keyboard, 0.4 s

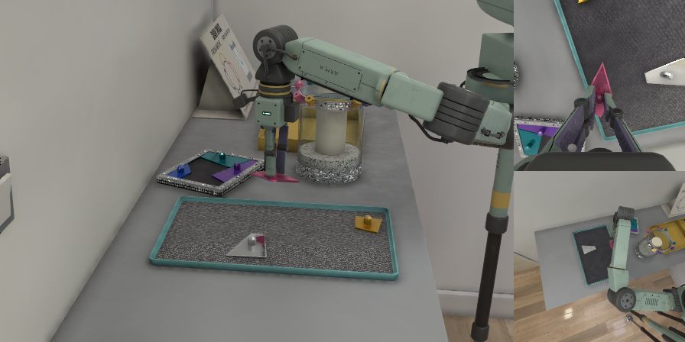R 44 555 1513, 0 100 0, -36 0 -93, 12. Base. Camera 661, 1 35 94, 100 -2 0

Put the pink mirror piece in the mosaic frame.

> a69 f2 w100 e39 x12
